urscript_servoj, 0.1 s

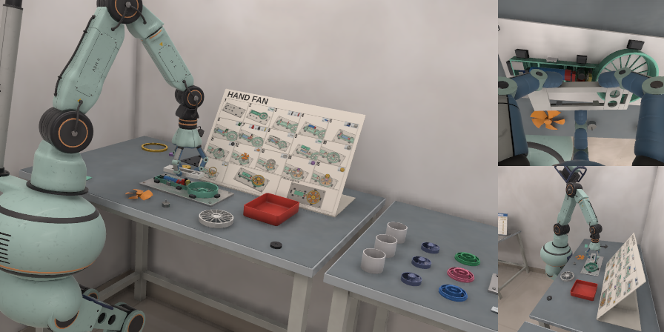R joints 25 10 125 6 36 85, 317 -160 61, -2 -2 -100, -41 -91 2, 52, tips 0 -34 138, 29 16 137, -31 17 138. Torso joints 168. Base. Camera -1092 -1137 646, 84 44 -30, 49 -87 9
servoj([0.4310, 0.1684, 2.1860, 0.0976, 0.6230, 1.4853])
rq_move(161)
set_thumb([0.000, -0.034, 0.138])
set_index([0.029, 0.016, 0.137])
set_middle([-0.031, 0.017, 0.138])
set_torso([0.168])
set_base([0.000, 0.000, 0.0000])

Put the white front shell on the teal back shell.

servoj([0.3530, 0.1656, 2.2040, 0.0829, 0.6140, 1.6637])
rq_move(188)
set_thumb([0.000, -0.033, 0.137])
set_index([0.026, 0.016, 0.136])
set_middle([-0.025, 0.015, 0.136])
set_base([0.000, 0.000, 0.0003])
